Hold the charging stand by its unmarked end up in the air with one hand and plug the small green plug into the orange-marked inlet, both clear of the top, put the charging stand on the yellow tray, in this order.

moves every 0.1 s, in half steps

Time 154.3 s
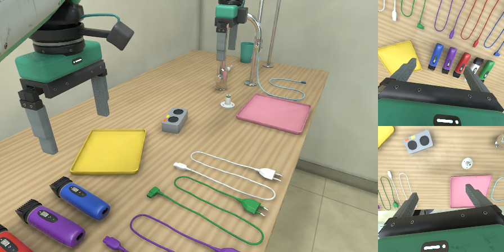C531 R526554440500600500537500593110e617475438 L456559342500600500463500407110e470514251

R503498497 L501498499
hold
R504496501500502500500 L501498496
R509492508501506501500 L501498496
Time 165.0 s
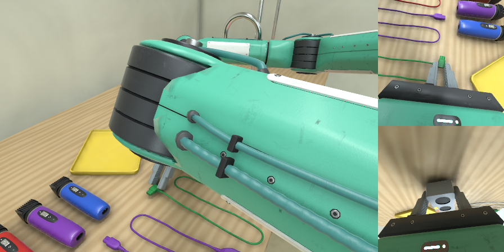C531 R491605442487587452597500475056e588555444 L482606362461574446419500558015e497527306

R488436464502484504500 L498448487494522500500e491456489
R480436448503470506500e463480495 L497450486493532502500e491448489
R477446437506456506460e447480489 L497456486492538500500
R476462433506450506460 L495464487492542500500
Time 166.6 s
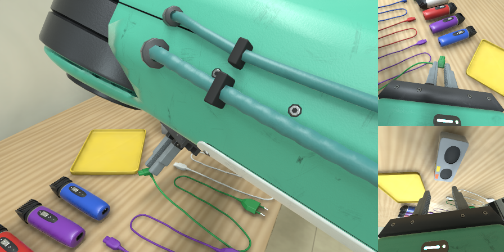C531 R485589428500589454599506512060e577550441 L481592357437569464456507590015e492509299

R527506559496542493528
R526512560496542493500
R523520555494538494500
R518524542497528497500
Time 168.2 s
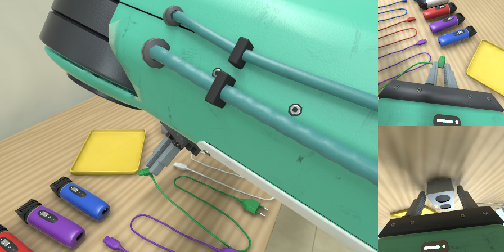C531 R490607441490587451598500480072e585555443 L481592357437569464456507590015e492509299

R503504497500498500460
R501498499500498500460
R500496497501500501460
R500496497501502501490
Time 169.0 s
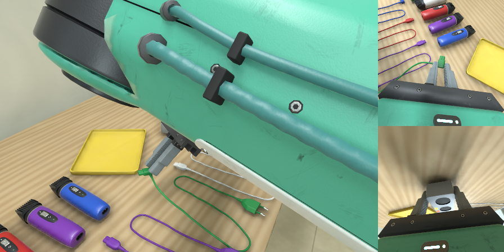C531 R489605440491587452598500483056e585555443 L480591357436569466460508591015e491508298

R485432461502480504500 L498492493496522502500
R480436445503468506500 L500490492494526500500
R477446434504454507500 L500490492494532500500
R476462430507446507500 L500488492494536500500
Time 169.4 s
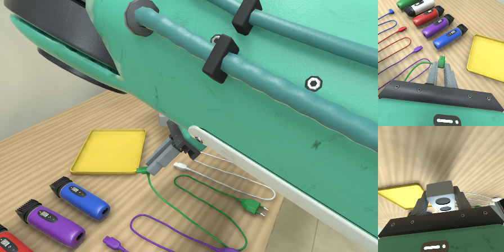C531 R485592429499588453600504507056e578551441 L480590356429567477480512597015e490504294

R474476431507446507500 L500488492492538500500
R476482433506446508500 L500488492492538500500e495470479
R476482436506446508500e444488472 L500488492493538502500
R477482437506446508500e443484470 L501488490493538502500
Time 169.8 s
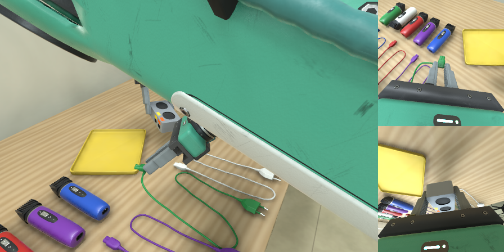C531 R479588415512591461588509547056e565549436 L480587355425566495509518598015e488496289

R476482436506446508500e443486468 L501490490492538500500
R474482434506446508500e443476468 L503490491492538500500
R474482437506446508500e444464469 L503488491492538500500
R476482438506448508500e448468467 L503486491493538502500
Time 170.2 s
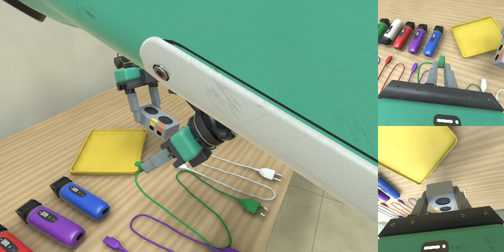C531 R473585401521594472560510580056e554544430 L480585353426566513537524590015e487490282

R476482438506448508500e445462465 L503490491493538502500
R473482438506446508500e447464460 L501490493492540500500
R470480439506446508500e446472455 L503490494493540499500
R471482437507446507500e451470453 L503488494494538500500
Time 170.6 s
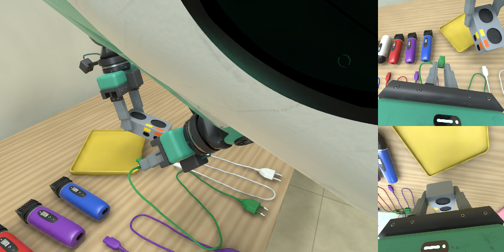C531 R468582389523596484527509596056e543537422 L480584352431567528559529576015e485485274

R473482436507446507500e453462453 L503488494493538502500
R473482438506446508500e456466453 L503490497493536502500
R471482437506448508500 L501492501494532500500
R474484440506452508500 L499492504494528500500
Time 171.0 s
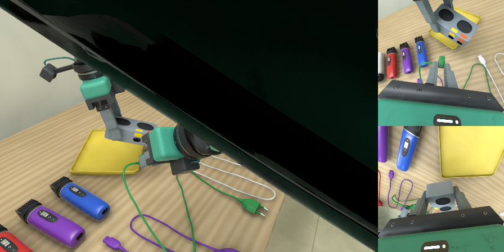C531 R462579376521598499485504599056e534529412 L481582352441568543577533555015e484481266

R480486443504458507500 L499492507494524500500
R493488452503472506500 L496494510497516500500
R502492463503484503500 L496496513497510500500
R505496480501492501500
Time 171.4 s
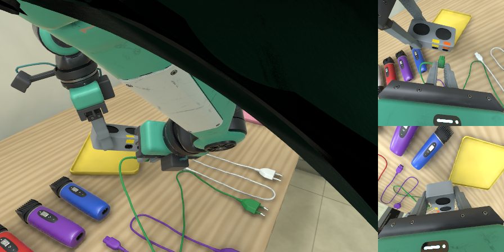C531 R458576364516598507459500591056e530528406 L479581354448570549584534541015e484479263

L501498501500502500500
hold
R501498499
hold
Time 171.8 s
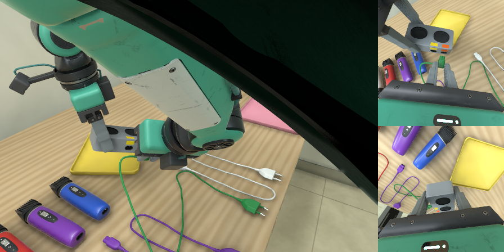C531 R458576363515599508457500590056e530528406 L479581354449570550585534540015e484479263

hold
R503498500 L501498501
hold
L503498500
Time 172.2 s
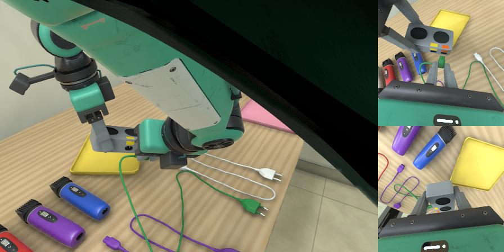C531 R458577363515599508457500590056e530528406 L479581355449570550585534540015e484479263

hold
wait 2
L501502501500498500500
L500504506500496500500
L500504508501496501500
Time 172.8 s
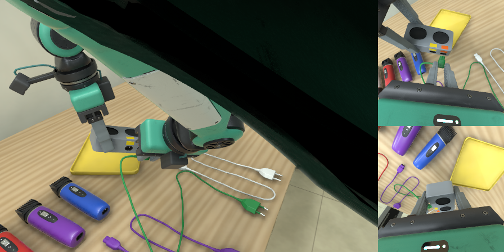C531 R458576363515598508457500590056e530528406 L479582356448570549584534541015e484479265

L500502508
hold
R503496500 L500498503
L500498503
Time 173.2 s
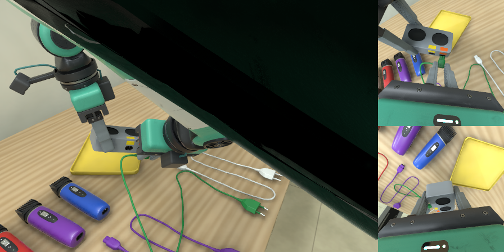C531 R458576363515598508457500590056e530528406 L479582357447569549584534542015e484480266

L500498503
R501498496499502499500 L499498504
R503498494 L497498506
R504498493499502499500
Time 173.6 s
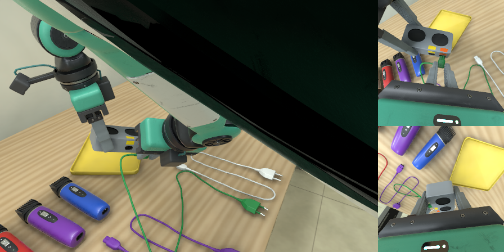C531 R458577363515598508457499590056e530528406 L479582358447570548584534542015e484480267

hold
hold
R504498493499502499500 L501496499
R503498494500500500500 L503496494
L504498493
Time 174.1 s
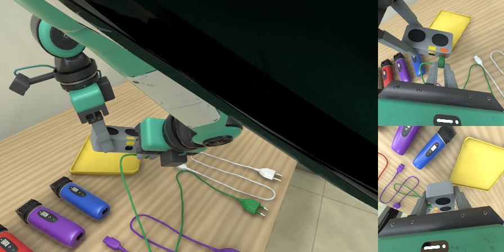C531 R458577363515598508457499590056e530528406 L479582357447570549584534542015e484480266

L504500493500500500500
L503498494
hold
hold
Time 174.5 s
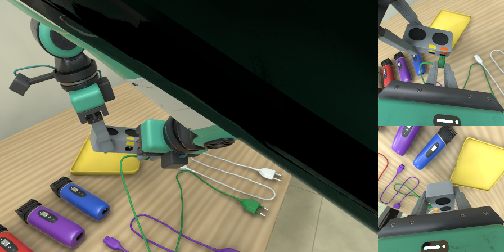C531 R458577363515598508457499590056e530528406 L479582356447570549584534542015e484480266

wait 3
L500500500
L500500503
L500498503
L500496503
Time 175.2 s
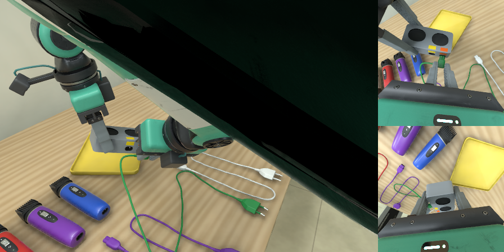C531 R458577363515598508457499590056e530528406 L479582357447570549584534542015e484480266

R503496497499502499500 L499498504
R504496496499504499500 L499498504
L499498504
hold
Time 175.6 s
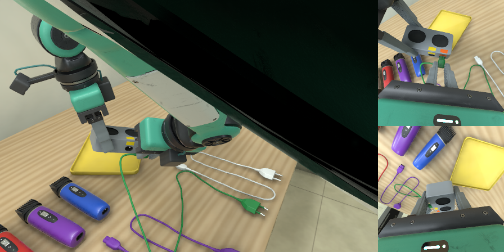C531 R458577363515599508458499591056e530528406 L478582358447570548584534542015e484480267

hold
R503496494497502497500
hold
hold
R505496491497504497500 L499498504
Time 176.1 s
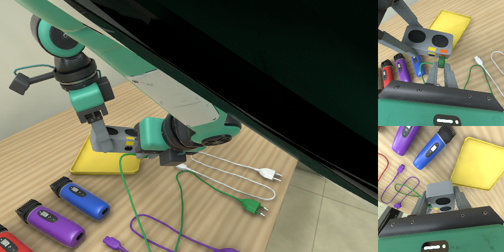C531 R458577363516598507458500591056e530528406 L478582358447570548584534542015e484480267

R507496490497506497500 L497498509
R505496489494506497500 L495498511503500500500
R505496486493508496500 L493498513504500501500
R507496484 L493498513
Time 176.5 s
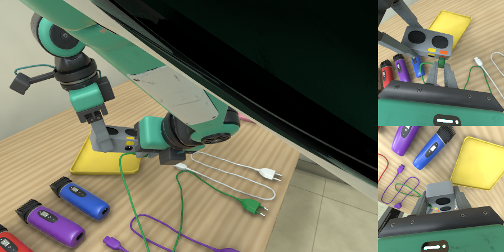C531 R458577363516598507459500591056e530528406 L478582359447570548584534542015e484480267

R508496483493508496500 L492496514
L492496514
R508496483493510496500 L493498513
hold
hold
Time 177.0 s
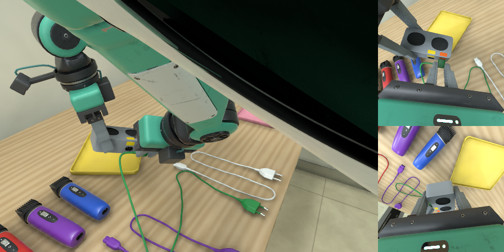C531 R458577363516598507459500591056e530528406 L478582359447570548584534542015e485480268

R505496486494506497500 L496496507
R504496490497502497500 L496496504
R503496494499500499500 L499498501501500501500
R501498499500498500500 L501498499500500500500
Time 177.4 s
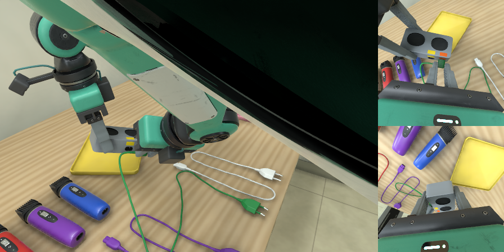C531 R458577362516598508457500590056e530528405 L478582359447570548584534542015e484480268

R501498501501498501500
R500498503503498503500 L503498497
R500498503
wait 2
R501498501501498501500
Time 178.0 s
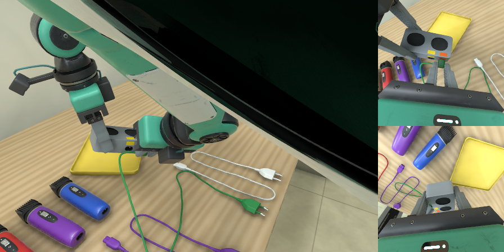C531 R458577363515598508457499590056e530528405 L478582359447570549584534542015e484481268

R503498500500500500500 L503498497500500500518
hold
R501496499
hold
L503496497
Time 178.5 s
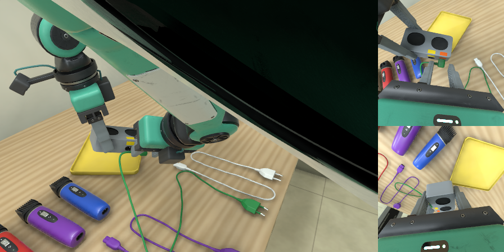C531 R458577363515598508457499590056e530528406 L478582359447570549584534542033e484481268

L508486491
R501498501500498500500 L517474485
R500502508503492497500e496494493 L524462481
R498508520506486494500 L526458478
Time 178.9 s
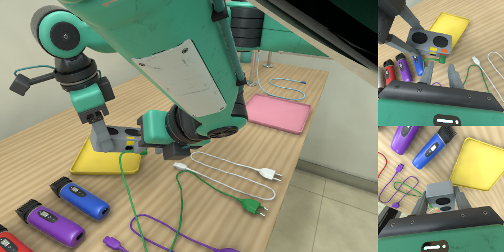C531 R458577364516598509455499589056e530528405 L480577357447570549584534542033e486476265

R492514534510476490500 L519468480
R490522548512466487500 L509480484
R485528560517458485500 L503490489
R483530567518452484500 L503492491
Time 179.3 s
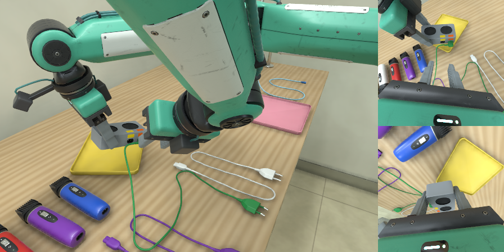C531 R455582374521595522434497575056e528528402 L483572353447570549584534542033e487472261

R482532568519452483500 L504492490
R482536568519452483500 L504490487
R483546558517460485500e489512476 L504490484
R484556543511470488500 L504490484
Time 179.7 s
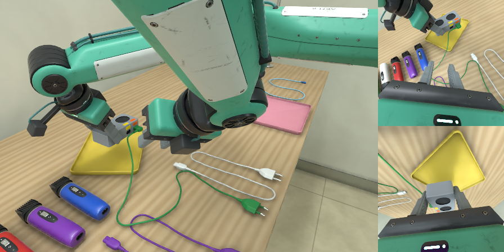C531 R451591389522588542412499548056e526529398 L483571351447570549584534542033e488470259

R484558526506482494500 L504490487
R482554513503494500500 L504490487
R478536509 L504490490
R478518509 L503492491
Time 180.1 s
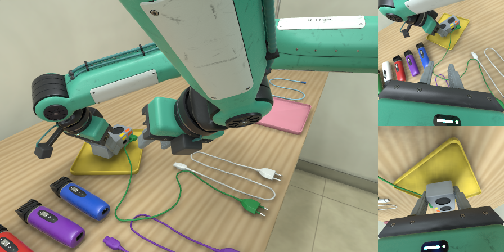C531 R447603393522586546409501541056e523536392 L484569349447570549584534542033e488469256

R486506506 L503494491
L503494491
hold
hold
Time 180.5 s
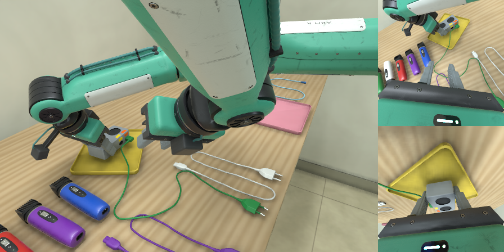C531 R444604394521586546409500541056e522537389 L484568347447570549584534542033e488468255

hold
hold
R501502499
R501506499
R503506500
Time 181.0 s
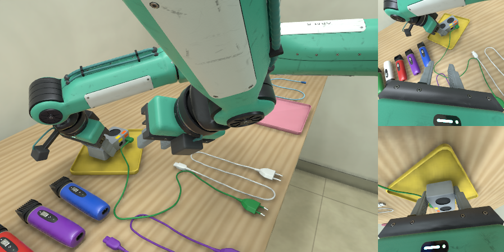C531 R444605394521586546409500541056e522538388 L484568347447570549584534542033e488468255

R503506500
R504508498
R503508497
R503496500
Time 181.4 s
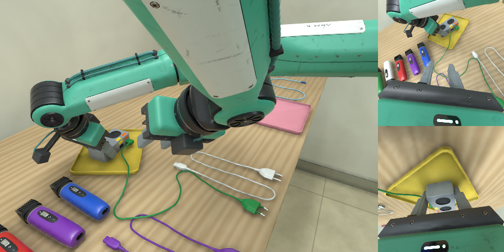C531 R444607394521586546409500542056e522538388 L484568347447570549584534542033e488468255

hold
hold
hold
hold
hold
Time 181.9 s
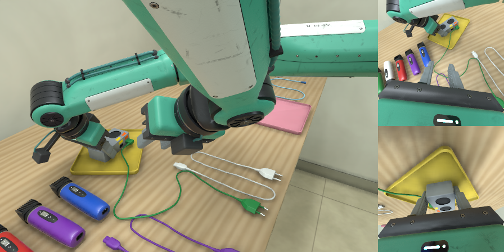C531 R444607394521586546409500541056e522538388 L484568347447570549584534542033e488468255

R503498497500500500521
hold
hold
hold
hold
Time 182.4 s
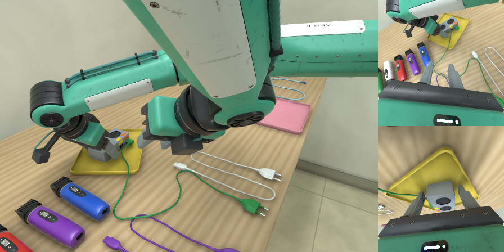C531 R444607394521586546409500541077e522538388 L484568347447570549584534542033e488468255

R503490497
R501478496500500500506
R500462494
R500450492
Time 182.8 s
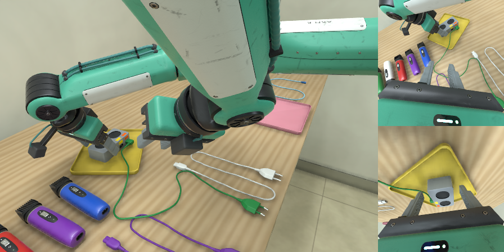C531 R444603393521586546409500541083e522536388 L484568347447570549584534542033e488468255

R498436490
R497428486
R497424486
R497430486
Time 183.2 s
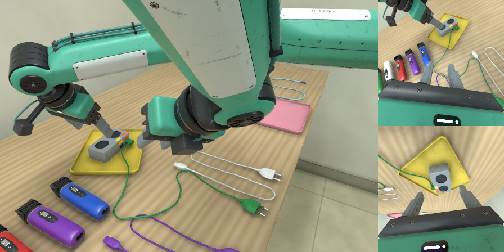C531 R442586390521586546409500541083e521529388 L484568347447570549584534542033e488468255

R497442489
R500458492e494476486 Le497504500
R501474496
hold
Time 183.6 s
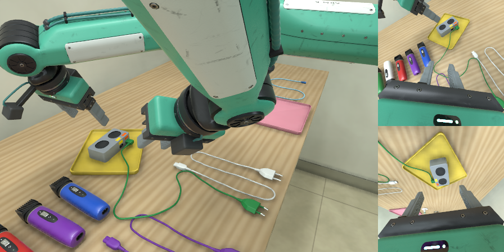C531 R442578389521586546409500541083e521523387 L484568347447570549584534542033e488468255

hold
hold
hold
hold
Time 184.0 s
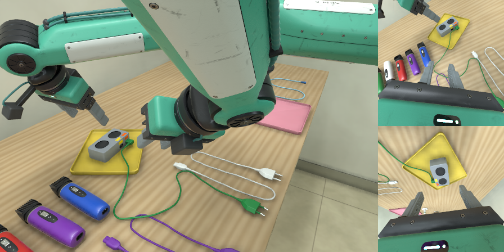C531 R442578389521586546409500541083e521523387 L484568347447570549584534542033e488468255

hold
hold
hold
hold
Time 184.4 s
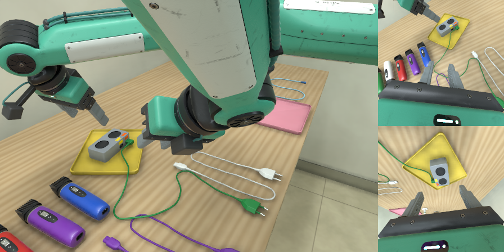C531 R442578389521586546409500541083e521523387 L484568347447570549584534542033e488468255

done
